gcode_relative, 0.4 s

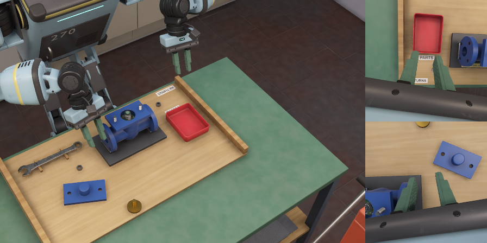R 589 -177 166, 41 7 -91, 18 -98 1, 32. L 515 179 216, 38 -5 -92, -16 -99 -1, 26. Base. Camera 1468 -558 1341, -52 41 -75, 57 82 5

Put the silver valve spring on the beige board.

T1 G91 G1 X-39.0 Y71.2 Z26.1 A-0.1 B-0.1 C7.9 S32.3
